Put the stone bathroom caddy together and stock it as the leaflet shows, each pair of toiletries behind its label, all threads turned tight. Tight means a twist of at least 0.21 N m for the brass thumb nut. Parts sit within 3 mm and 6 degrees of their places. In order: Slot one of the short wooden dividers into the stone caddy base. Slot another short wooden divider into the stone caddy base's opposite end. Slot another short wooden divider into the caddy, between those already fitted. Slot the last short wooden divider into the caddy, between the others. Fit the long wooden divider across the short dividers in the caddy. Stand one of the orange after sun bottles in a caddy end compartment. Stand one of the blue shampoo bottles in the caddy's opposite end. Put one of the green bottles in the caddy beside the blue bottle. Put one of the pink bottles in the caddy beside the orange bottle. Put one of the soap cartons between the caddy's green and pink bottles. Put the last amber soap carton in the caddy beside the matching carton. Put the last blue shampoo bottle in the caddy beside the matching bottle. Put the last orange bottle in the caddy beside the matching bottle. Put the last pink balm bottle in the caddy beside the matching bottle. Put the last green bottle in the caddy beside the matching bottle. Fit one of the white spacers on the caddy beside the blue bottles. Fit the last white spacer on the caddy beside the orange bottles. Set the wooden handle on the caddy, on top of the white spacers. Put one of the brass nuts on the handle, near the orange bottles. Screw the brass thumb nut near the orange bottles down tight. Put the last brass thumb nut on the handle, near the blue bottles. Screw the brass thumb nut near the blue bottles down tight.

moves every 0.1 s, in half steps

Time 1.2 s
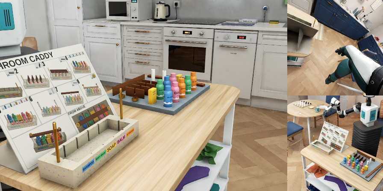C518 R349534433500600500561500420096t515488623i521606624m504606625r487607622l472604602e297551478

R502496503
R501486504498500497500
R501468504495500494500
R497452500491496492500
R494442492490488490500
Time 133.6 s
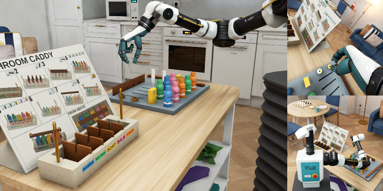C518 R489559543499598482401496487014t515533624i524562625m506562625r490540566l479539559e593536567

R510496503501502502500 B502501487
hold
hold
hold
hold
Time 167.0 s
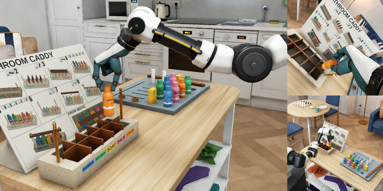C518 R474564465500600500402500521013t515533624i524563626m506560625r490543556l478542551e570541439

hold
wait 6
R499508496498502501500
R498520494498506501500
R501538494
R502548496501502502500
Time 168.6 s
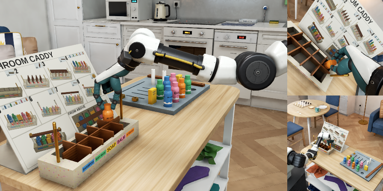C518 R474579464499600500403499524014t515533625i524563626m506560625r490543556l478542551e573546439

Rt500499500i500501500m500501500
R503502498t500497500i499503500m500503500
Rt500495500i499505500m500505500
Rt500492499i499507499m500508500r500500503l500499504
Rt500495500i500505500r500499504l500499503
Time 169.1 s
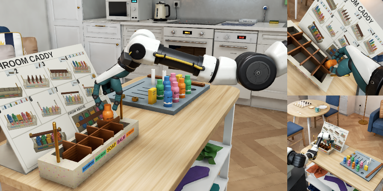C518 R474579464499600500403499524027t515526624i523569625m506567625r490542558l478541553e573547438

Ri500501500m500503501r500498507l501498506
Rr500499504l500500503
Rr500501503l500500503
Rr500500502l500500502
hold
hold
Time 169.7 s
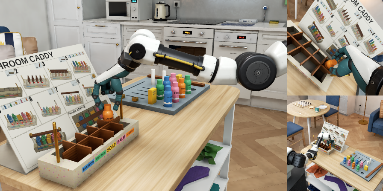C518 R474579464499600500403499524029t515524625i523569625m506569626r490541564l478540558e573547438

R499500498500498500500r500500502l500500501
R499500498500496497500t500506500i500495500m500494500r500499502l501499502
R500498500502496499500
Rt500506500i500495500m500494500
Rt500505500i500495500m500494500
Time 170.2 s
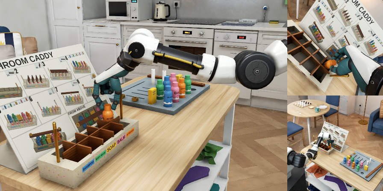C518 R473579465500600500402500522018t515530625i524564626m506562626r490540566l479539560e573546439

Rt500505500i500494500m500494500
Rt500500499i500499500m500494500
Rt500505499i500497499m500498499
Rt501511497i499496498m500497497r500500498l500501498
Rt501515496i499494498m500496497r500500497l500500497
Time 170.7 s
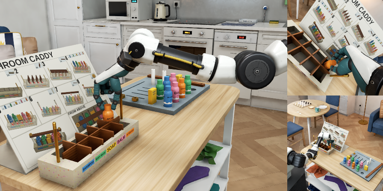C518 R473579465500600500402500522014t515531625i524563626m506559625r490540565l479539559e573546439

Rt501511497m500496498l501500497
Rr500500497l501500497
R500498497r500500497
R502496496r500500497l500500497
R502494496
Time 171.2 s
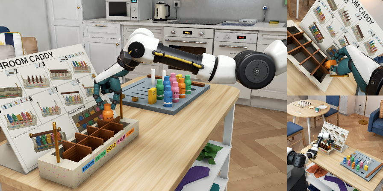C518 R473578465500600500402500522014t515532624i524563626m506559625r491540561l479539555e573546439

R502498496t502511497i499493498r500500497l500500498
R502502496l500501498
R503506498t501508498i499495499m500497499
Rt500503499i499498499m500499499r500500501l500500501
R502502499t500499500i500501500m500501500
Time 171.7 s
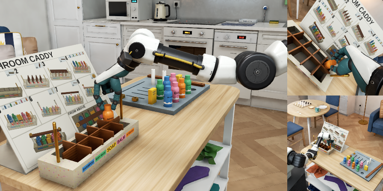C518 R474579464500600500402500522015t515531625i524563626m506559625r491540559l479540553e573546439

Rt500497500i500503500m500503500
Rt500495500i500505500m500505500
Rt500493500i500507500m500510500r500500502l500500502
Rt500496500i500503500m500507500l500500504
Rr500500502
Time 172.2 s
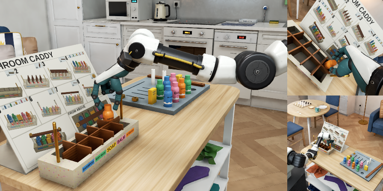C518 R474579464500600500402500522029t514525625i524570626m506569625r491540562l479539557e573546439

Rr500500502l500500503
hold
Rr500500502
Rr500500502l501500501
hold
Rr499500502
R502494499r499501501
R502480499
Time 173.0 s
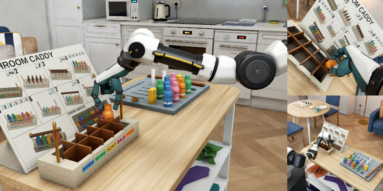C518 R474578464500600500402500522029t514525625i524569626m506569625r490540566l479539559e573546439

R500458497
R502440496
R506432505t501498500i499502500m500502500
R516434521
R530446548
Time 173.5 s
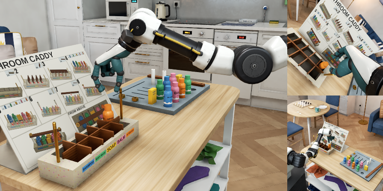C518 R475563467499600500402499522032t515523625i523570626m506570625r490540566l479539559e571542440

R544466572
R553490591499502498500
R558504597
R559508599500502500500
R559510599500502500500
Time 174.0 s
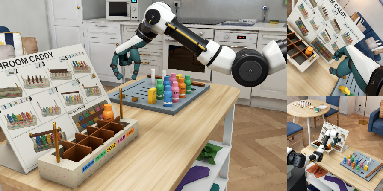C518 R489561491499600500403499523033t515523625i523571626m506571625r490540566l479539559e576548454

R559510599500504500500
R559510599
R559512599502504499500
R557510600
R559510599
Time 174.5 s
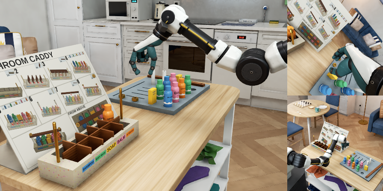C518 R503564516500600500403500526033t515523625i523571626m506571625r490540566l479539559e586552473

R559510599500502500500
R559510599500504500500
R559512599
R558510597500502500500
R558510597
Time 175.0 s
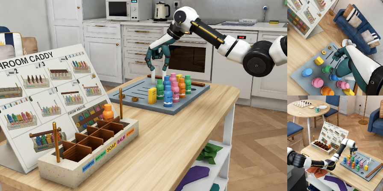C518 R517567542500600500404501527033t515523625i523571626m506571625r490540566l479539559e598549490

R554512589500502500500
R547516577501502502500
R534522557501502502500
R521530534
R511528514
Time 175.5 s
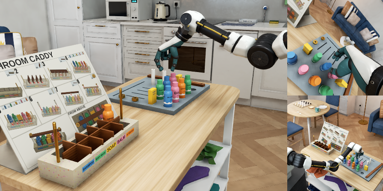C518 R526572558500600500404500528033t515523625i523571626m506571625r490540566l479539559e605545498

R504522502
R503512498
R502508496
hold
hold
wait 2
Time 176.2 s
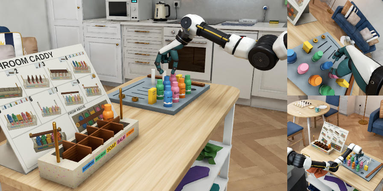C518 R526575558500600500404500529033t515523625i523571626m506571625r490540566l479539559e606546498

hold
hold
R502500496
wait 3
R502514496
R502528496
R504536495
R502528496
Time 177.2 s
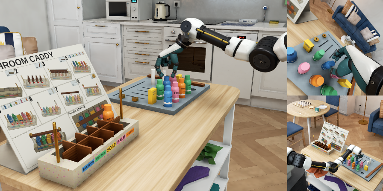C518 R527579558500600500404500529033t515523625i523571626m506571625r490540566l479539559e606547498

R502518496
hold
hold
R503500498t500506500i500494500m500495500
hold
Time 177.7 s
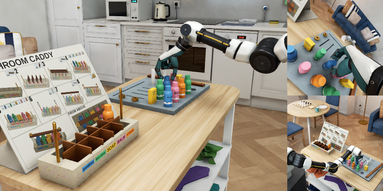C518 R527582557500600500404500529028t515525625i523568626m506568625r490540566l479539559e607548497

Rt500506500i500494500m500495500
Rt500505500i500494500m500495500
Rt500505500i500494500m500495500
Rt499504500i500493500m500495500
Rt500500499i500499500m500494500
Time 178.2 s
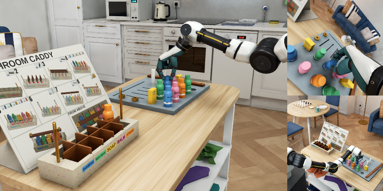C518 R527581557500600500404500529016t515530625i524562626m506562626r490540566l479539559e607548497

Rt500503499i500496499m500499499
Rt501509498i499495498m500498499
Rt501515497i499493498m500497498r500500497l500500497
Rt501513497
Rt501511497r500500497
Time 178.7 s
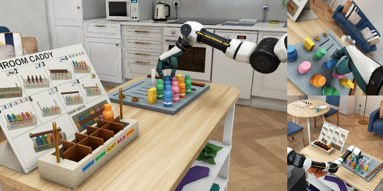C518 R527581557500600500404500529014t515532625i524561626m507561626r490540563l479539557e607548497

Rr500500497l501501498
Rl501501498
hold
Rr500501497l500500498
R500492497
R500480497
R500460497t502511497r500501498l500501498
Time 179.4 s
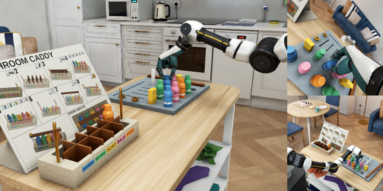C518 R527581557500600500404500529014t515531625i524561626m507561626r490541559l479540554e607548497

R503444498
R503424498
R503412498t502513496i499492497m499495497r500501498l500501499
R494412489500504500500t502514496i498491497m499494497
R481428472500510500500
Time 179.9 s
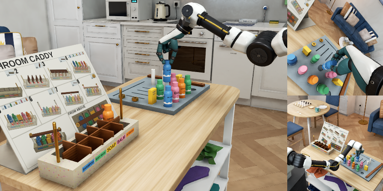C518 R526562557500600500404500530014t515532625i524560626m506560625r490542556l478542551e604542499

R462448448500518500500r499501500
R449468431500526500500i499491497
R443482423500534500500
R441488421500538500500
R444488425502536499500
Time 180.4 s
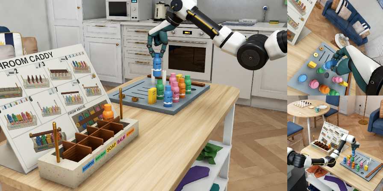C518 R514553542499600500414500551014t515532625i524560626m506560625r489543556l478542551e591544487

R448490429502532499500
R456492440500526500500
R465494451500518500500
R477496467500510500500
R489498483
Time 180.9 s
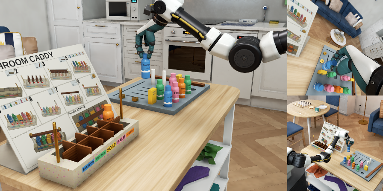C518 R503551528500600500426500568014t515532625i524560626m506560625r489543556l478542551e581542474

hold
hold
hold
hold
hold
B500500503
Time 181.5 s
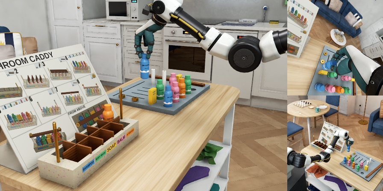C518 R503551528500600500426500568014t515532625i524560626m506560625r489543556l478542551e580542474

B500500512
B500500525
B500500539
B500500552
B500500562
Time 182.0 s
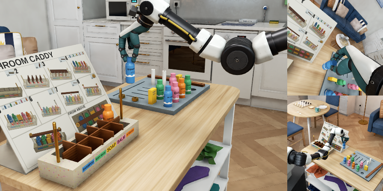C518 R486552509500600500418500558014t515532625i524560626m506560625r489543556l478542551e572542467

B500500570
B500500576
B500500580
B500500580
R503500498 B500500577
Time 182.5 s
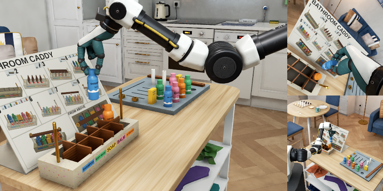C518 R460551462500600500406500533014t515532625i524560626m506560625r489543556l478542551e555542446

Ri498490497m500495499 B500500572
B500500563
B499501553
B499502542
B498502529
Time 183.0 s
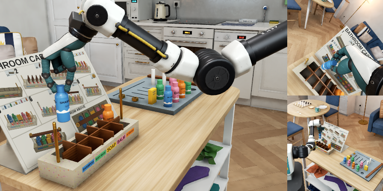C518 R449552426500600500401500514014t515532625i524560626m506560626r489543556l478542551e545543425

B498502514
hold
hold
hold
hold
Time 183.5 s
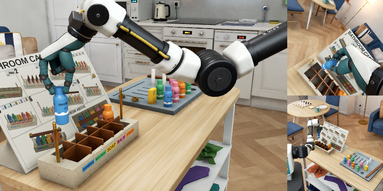C518 R450551423500600500401500513014t515532625i524560626m506560626r489543556l478542551e545543423

R504500499
hold
hold
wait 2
R503502498
R504510492500502500500
